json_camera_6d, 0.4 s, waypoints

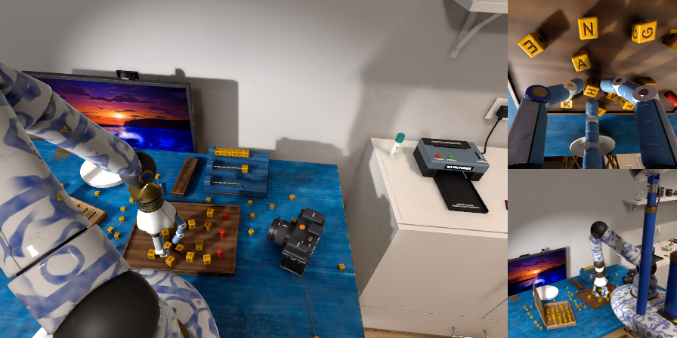R -223 191 804, 6 76 65, 89 25 -37, 25, tips 0 -20 147, 18 10 146, -18 10 147. Base. Camera 731, 3 -73 -68
{"arm": {"position": [-0.223, 0.191, 0.804], "rotation": [0.444, -0.604, 0.662, 0.894, 0.249, -0.372], "gripper": 0.025, "thumb": [0.000, -0.020, 0.147], "index": [0.018, 0.010, 0.146], "middle": [-0.018, 0.010, 0.147]}, "base": [0.000, 0.000, 0.000]}

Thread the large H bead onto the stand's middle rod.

{"arm": {"position": [-0.223, 0.194, 0.806], "rotation": [0.440, -0.607, 0.662, 0.897, 0.252, -0.364], "gripper": 0.024, "thumb": [0.000, -0.018, 0.147], "index": [0.016, 0.009, 0.146], "middle": [-0.015, 0.009, 0.147]}, "base": [0.000, 0.000, 0.000]}
